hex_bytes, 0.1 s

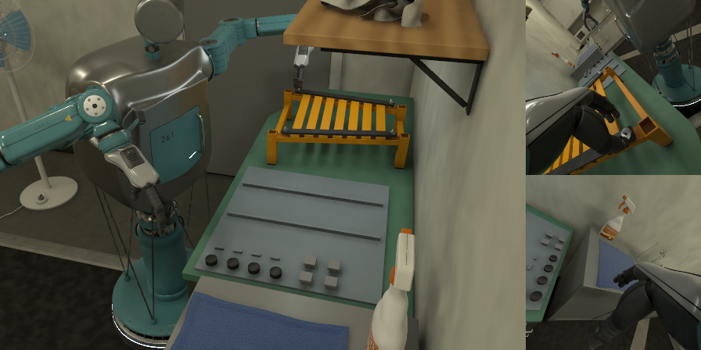R -238 589 741, 0 100 0, 69 0 -73, 96, tips 15 -12 123, 21 106 124, 4 106 125. L 131 692 1614, 0 100 0, 16 0 99, 37, tips 15 -21 125, 24 -73 126, 7 -73 126. Base. Camera 852, 0 57 82, 100 1 0

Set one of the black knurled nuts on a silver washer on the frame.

80080080080080080000080080080080080080080080080080A7397E17FE7FF7E49A0800800800800800800800800800800800800
